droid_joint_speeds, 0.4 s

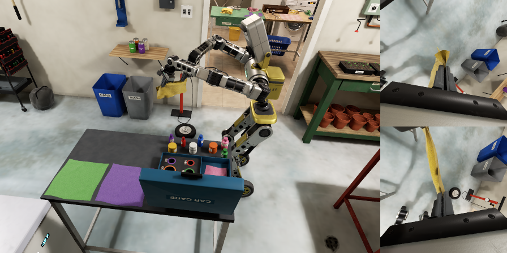R joints 113 6 -102 74 -89 87 -152, 538 -10 232, 36 -15 -92, 55 -76 34, 2. L joints 108 9 -109 44 -71 70 71, 662 81 231, 37 -15 -92, 55 -76 34, 3. Torso joints 380. Base. Camera 395 1434 1040, 4 -76 -65, -100 -8 4

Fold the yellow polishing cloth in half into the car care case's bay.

[0.00, 0.00, 0.00, 0.00, 0.00, 0.00, 0.00, 0.96, 0.00, 0.00, 0.00, -0.01, 0.00, 0.00, 0.00, 1.00, 0.000, -0.059, 0.000, 0.001]
